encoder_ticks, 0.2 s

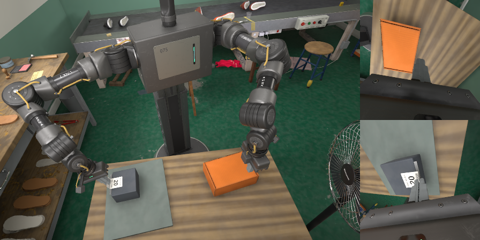R joints 97 77 -121 107 -56 6 -51, 394 -474 114, 4 25 -97, -17 -95 -26, 0. L joints 100 1 -119 61 -69 23 55, 627 89 197, 0 0 -100, 99 -11 0, 0. Torso joints 807. Base. Camera 929 -266 919, -67 20 -72, 36 93 -8
3147,2923,668,3270,1405,2116,1470,0,3184,2056,695,2740,1262,2304,2678,0,807,0,0,2048

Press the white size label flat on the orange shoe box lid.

3153,2926,671,3273,1398,2118,1471,0,3184,2056,695,2740,1262,2304,2678,0,807,0,0,2048
